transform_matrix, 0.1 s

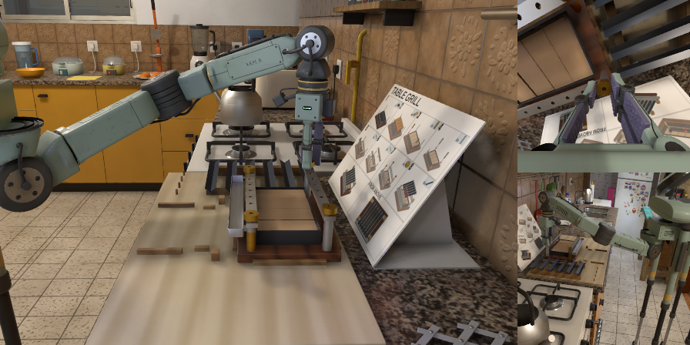R 821 -29 115, 0 0 -100, 57 82 0, 23. Base. Camera 481 -860 401, 25 91 -34, 97 -26 1
matrix: -0.822 0.569 -0.001 0.821 0.569 0.822 0.001 -0.029 0.001 0.001 -1.000 0.115; gripper: 0.023
base: 0.000 0.000 0.000

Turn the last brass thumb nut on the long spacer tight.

matrix: -0.397 0.918 -0.004 0.821 0.918 0.397 0.002 -0.029 0.003 -0.003 -1.000 0.115; gripper: 0.016
